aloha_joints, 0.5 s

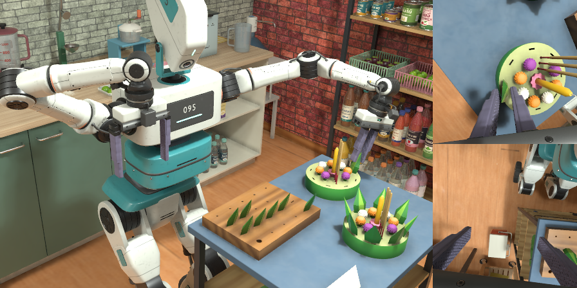R joints -12 124 49 116 -44 100 -131, 303 -277 1107, 0 0 -100, 0 100 0, 128. L joints 119 63 -122 66 -62 95 -21, 467 475 935, -9 -24 -97, -33 -91 26, 22. Torso joints 293. Base. Camera 1262 -897 1752, -66 60 -46, 66 75 3
[2.072, 1.107, -2.134, 1.146, -1.087, 1.658, -0.364, 0.17, -0.207, 2.167, 0.849, 2.028, -0.776, 1.752, -2.284, 1.00, 0.293, 0.000, 0.000, 0.000]

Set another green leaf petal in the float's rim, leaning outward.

[2.139, 0.871, -2.049, 0.774, -1.064, 1.924, -0.432, 0.17, -0.207, 2.167, 0.849, 2.028, -0.777, 1.752, -2.284, 1.00, 0.293, 0.000, 0.000, 0.000]
